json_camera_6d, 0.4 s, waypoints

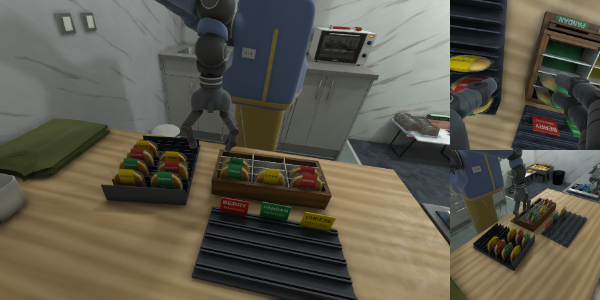R -45 -22 648, -4 83 56, 100 2 5, 85, tips 0 -54 176, 15 53 178, -15 54 178. Base. Camera 503, 5 -82 -57
{"arm": {"position": [-0.045, -0.022, 0.648], "rotation": [-0.031, -0.562, 0.826, 0.999, 0.018, 0.049], "gripper": 0.085, "thumb": [0.000, -0.054, 0.176], "index": [0.015, 0.053, 0.178], "middle": [-0.015, 0.054, 0.178]}, "base": [0.000, 0.000, 0.000]}

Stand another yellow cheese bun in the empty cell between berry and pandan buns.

{"arm": {"position": [-0.169, -0.026, 0.666], "rotation": [-0.094, -0.571, 0.816, 0.994, -0.013, 0.105], "gripper": 0.086, "thumb": [0.000, -0.055, 0.176], "index": [0.015, 0.053, 0.178], "middle": [-0.015, 0.055, 0.178]}, "base": [0.000, 0.000, 0.000]}
